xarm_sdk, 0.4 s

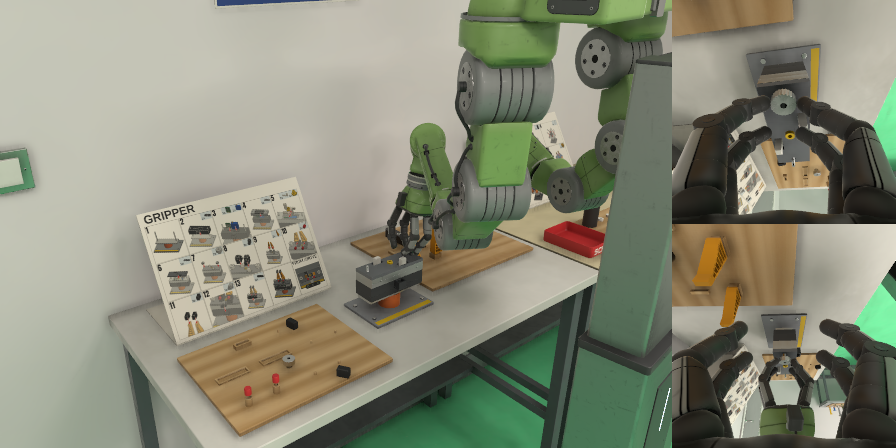R 416 -206 190, 6 45 -89, -99 13 0, 72, tips 19 -44 146, 18 44 146, -18 44 146, -18 -44 146. L 441 -32 145, 6 20 -98, -96 28 0, 25, tips 19 20 146, 18 -21 146, -18 -21 146, -18 21 146. Base. Camera -383 977 762, 67 -63 -40, -69 -72 -2
right.set_servo_cartesian([415.9, -205.9, 189.9, 180.0, 27.0, -97.3])
right.set_gripper_position(483)
right.move_thumb(18.6, -43.7, 146.4)
right.move_index(18.4, 43.9, 146.3)
right.move_middle(-18.4, 43.6, 146.2)
right.move_ring(-18.4, -43.9, 146.3)
left.set_servo_cartesian([440.6, -32.3, 144.6, 179.9, 11.9, -106.1])
left.set_gripper_position(170)
left.move_thumb(18.8, 20.1, 146.0)
left.move_index(18.4, -21.1, 146.2)
left.move_middle(-18.4, -21.0, 146.3)
left.move_ring(-18.4, 20.9, 146.3)
base.move(0.0, 0.0, 0.0)

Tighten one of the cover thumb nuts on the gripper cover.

right.set_servo_cartesian([415.9, -206.0, 189.9, 180.0, 26.9, -97.3])
right.set_gripper_position(486)
right.move_thumb(18.6, -43.3, 146.3)
right.move_middle(-18.4, 43.2, 146.2)
right.move_ring(-18.4, -43.4, 146.3)
left.set_servo_cartesian([440.5, -32.3, 143.3, 179.9, 11.9, -106.1])
left.set_gripper_position(166)
left.move_thumb(18.8, 19.5, 146.1)
left.move_index(18.4, -21.2, 146.5)
left.move_middle(-18.4, -14.1, 146.3)
left.move_ring(-18.4, 14.1, 146.3)
base.move(0.0, 0.1, 0.0)
